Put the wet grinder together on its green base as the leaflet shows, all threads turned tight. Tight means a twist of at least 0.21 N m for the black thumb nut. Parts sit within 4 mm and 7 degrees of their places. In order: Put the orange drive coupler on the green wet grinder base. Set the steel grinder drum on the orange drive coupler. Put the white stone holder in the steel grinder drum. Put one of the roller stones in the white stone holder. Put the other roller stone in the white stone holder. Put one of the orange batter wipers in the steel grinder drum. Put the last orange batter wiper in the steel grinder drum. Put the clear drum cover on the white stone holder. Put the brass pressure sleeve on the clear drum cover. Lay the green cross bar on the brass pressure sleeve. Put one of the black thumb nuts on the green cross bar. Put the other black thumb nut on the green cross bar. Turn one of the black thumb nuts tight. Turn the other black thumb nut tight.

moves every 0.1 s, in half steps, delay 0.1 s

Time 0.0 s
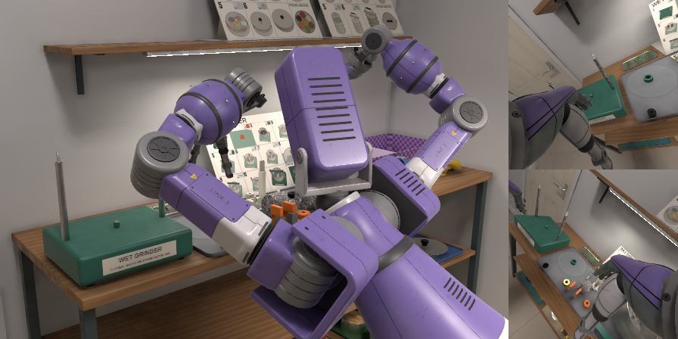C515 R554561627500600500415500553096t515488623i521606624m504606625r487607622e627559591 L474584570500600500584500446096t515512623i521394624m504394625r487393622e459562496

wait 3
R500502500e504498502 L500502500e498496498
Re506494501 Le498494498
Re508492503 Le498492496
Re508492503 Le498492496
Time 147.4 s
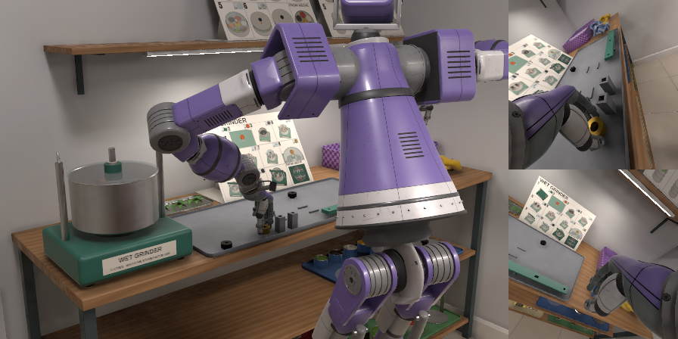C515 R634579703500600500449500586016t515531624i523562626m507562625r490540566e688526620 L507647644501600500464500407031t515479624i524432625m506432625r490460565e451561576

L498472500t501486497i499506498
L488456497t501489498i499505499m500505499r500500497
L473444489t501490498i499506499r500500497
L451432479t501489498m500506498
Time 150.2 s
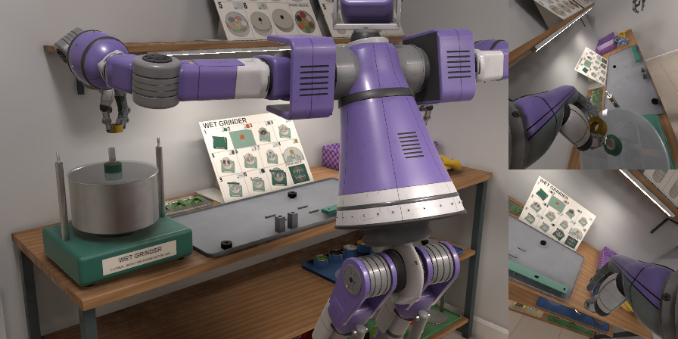C515 R634579703500600500449500586016t515531624i523562626m507562625r490540566e688526620 L411563601501600500463500407030t516478624i524432625m506433625r490457556e453529533

Lt500485496m500506498
L498500500498500500500
L498500500498500500500
hold
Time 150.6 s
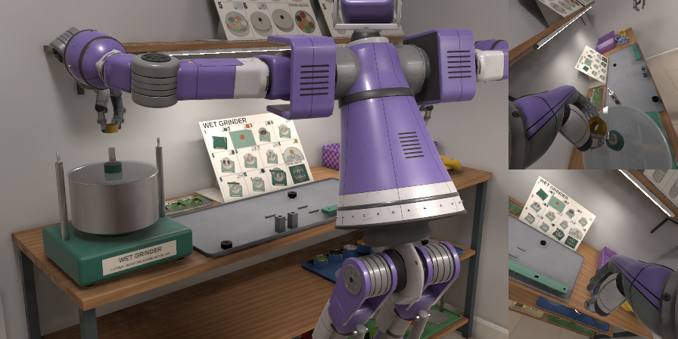C515 R634579703500600500449500586016t515531624i523562626m507562625r490540566e688526620 L411563601501600499463499407030t515478624i524432625m506432625r490457556e452529534

L500502500
L500516500
L500532500
L500544498
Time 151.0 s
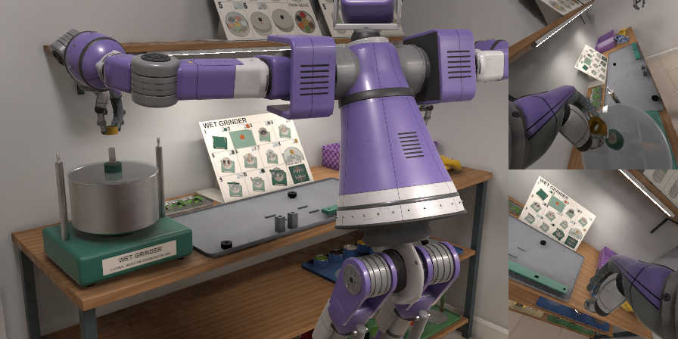C515 R634579703500600500449500586016t515531624i523562626m507562625r490540566e688526620 L411566601501600499463499407030t515478624i524432625m506432625r490457556e452529533

L500550498
L500546498
L500540500e500510498
L500534500
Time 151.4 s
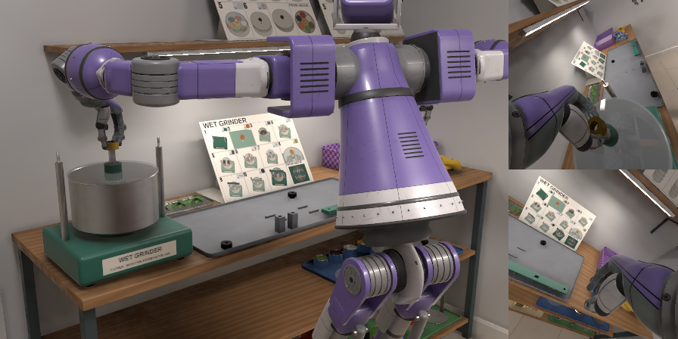C515 R634579703500600500449500586016t515531624i523562626m507562625r490540566e688526620 L410576601501600499463499407030t515478624i524432625m506432625r490457556e453530532

L500532500
L500528500
L500524500
L500514500
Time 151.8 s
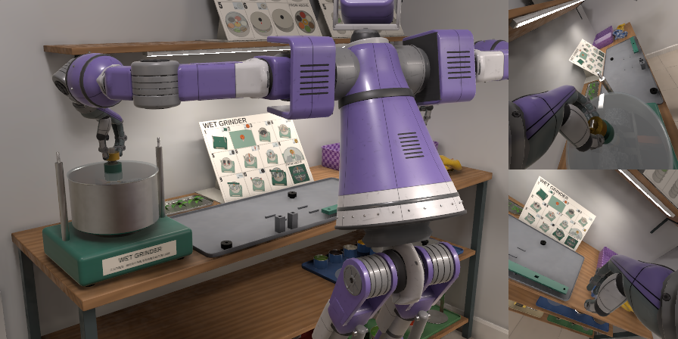C515 R634579703500600500449500586016t515531624i523562626m507562625r490540566e688526620 L410582601501600499463499407030t515478624i524432625m506432625r490457556e453530532

hold
hold
L500502500t501493499i499504499m500503499
Lt501500500i500500501m500501500
L500500500t500501500i500499500m500499500
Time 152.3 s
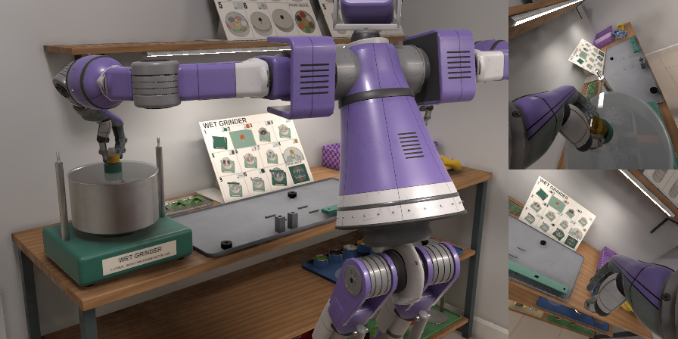C515 R634579703500600500449500586016t515531624i523562626m507562625r490540566e688526620 L411582601501600499463499407031t515478624i524432625m506432625r490457556e453530532

L500496500t500501500i500498500m500498500
L500486500t500502500i500498499m500497500
L500472502t500502500i500497500m500497500
L502450504t500508500i500490500m500491500r500501504
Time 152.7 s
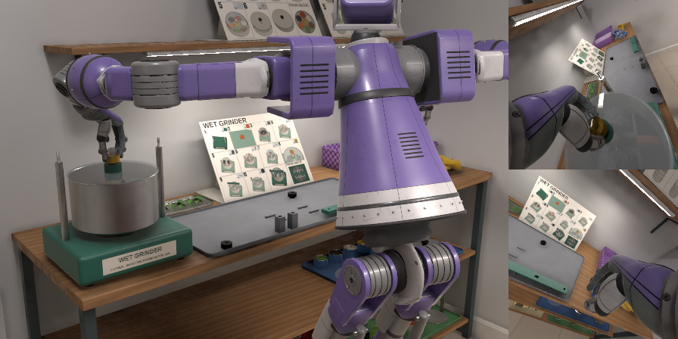C515 R634579703500600500449500586016t515531624i523562626m507562625r490540566e688526620 L411580601501600499463499407036t515481624i524429625m506429625r490457556e453530532

L511432509500498500500t500512500i500485500m500486500r500503506
L531432521500496500500m500487500r500502508
L551446536500494500500
L572464552500494500500m500496500r500500504
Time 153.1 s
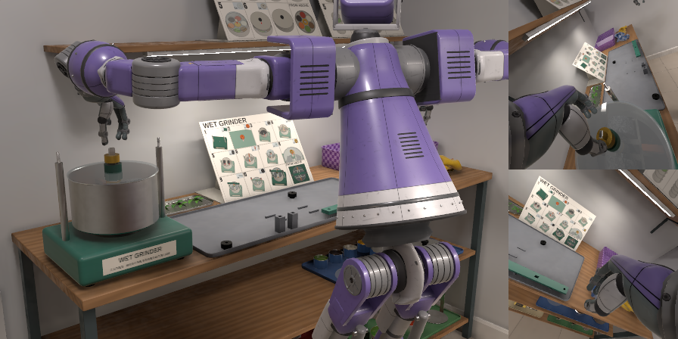C515 R634579703500600500449500586016t515531624i523562626m507562625r490540566e688526620 L415568604500600499465499406060t515491624i524416625m506416625r490460562e453529531

L586482563500492500500i499499500
L592498566500490500500r500500502
L592506566500490500500
L596514567502490498500e493504511
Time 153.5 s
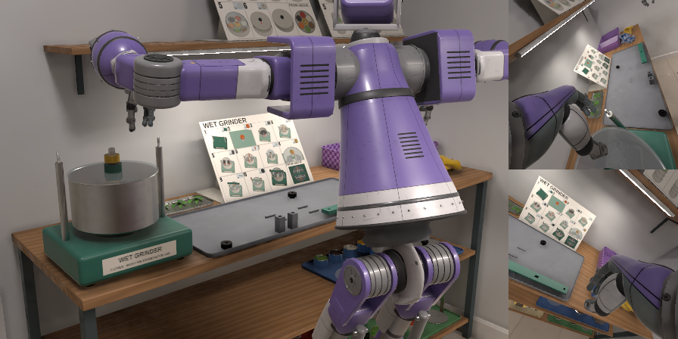C515 R634579703500600500449500586016t515531624i523562626m507562625r490540566e688526620 L434565618500600498472498404064t515493624i523414625m506414625r490460566e454529530

L594518568502490498500e490506517
L594522568502490500500
L590524566500490500500
L592526566502490500500
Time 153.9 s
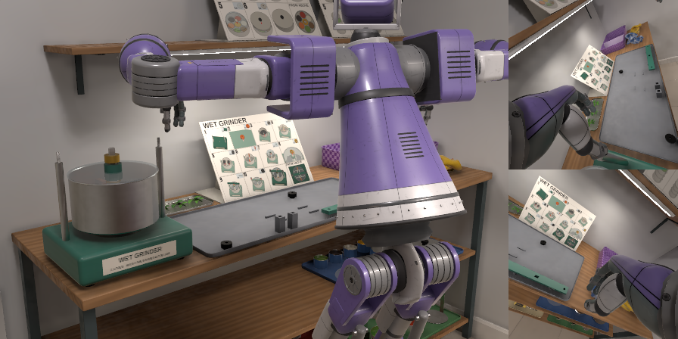C515 R634579703500600500449500586016t515531624i523562626m507562625r490540566e688526620 L453570632500600498479498402064t515493624i523414625m506414625r490460566e451529536

L592526566502490498500
L592530566502490498500
L590530566502490500500
L592532566502488500500
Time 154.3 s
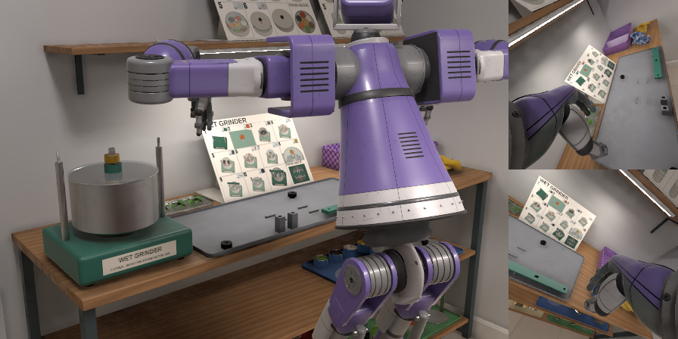C515 R634579703500600500449500586016t515531624i523562626m507562625r490540566e688526620 L472576645500600499486499401064t515493624i523414625m506414625r490460566e446530551

L590532562500488500500
L586532561500490500500e490510602
L575528554500492500500
L557520540502494500500
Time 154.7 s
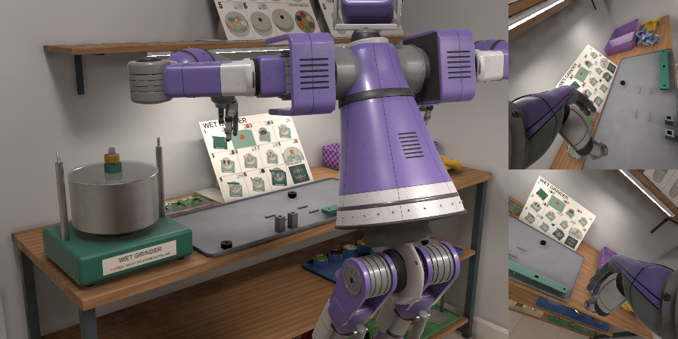C515 R634579703500600500449500586016t515531624i523562626m507562625r490540566e688526620 L487581656500600499492499400064t515493624i523414625m506414625r490460566e444532572

L537514524502494500500
L517508512
hold
hold
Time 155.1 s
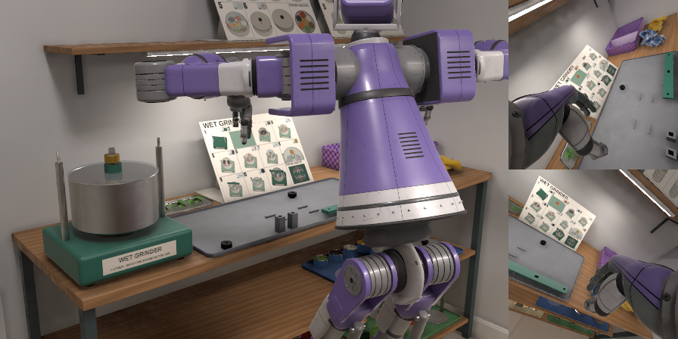C515 R634579703500600500449500586016t515531624i523562626m507562625r490540566e688526620 L494584661500600499495499400064t515493624i523414625m506414625r490460566e445534578

hold
B500499501
B501494504
B503488508
B505481513
